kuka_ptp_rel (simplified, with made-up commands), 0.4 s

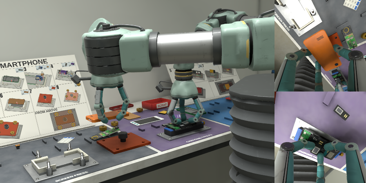R joints 97 30 -110 117 -118 86 -1, 424 -111 37, 0 0 -100, -46 -89 0, 26, tips 0 -24 133, 16 10 132, -17 10 132. L joints 88 25 -83 83 -132 117 -9, 562 130 111, 0 0 -100, 89 -45 0, 55, tips 0 47 148, 23 -20 146, -21 -20 147. Torso joints 329. Base. Camera -11 897 379, 51 -83 -20, -86 -51 -5

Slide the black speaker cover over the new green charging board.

R: PTP_REL {A1 -0.39, A2 -3.99, A3 0.96, A4 -4.23, A5 1.23, A6 0.33, A7 -0.99}
R: GRIP(9.7)
R: SET_index({index_x -2.2, index_y 0.5, index_z -0.9})
R: SET_middle({middle_x 2.2, middle_y 1.3, middle_z -0.9})
L: GRIP(40.6)
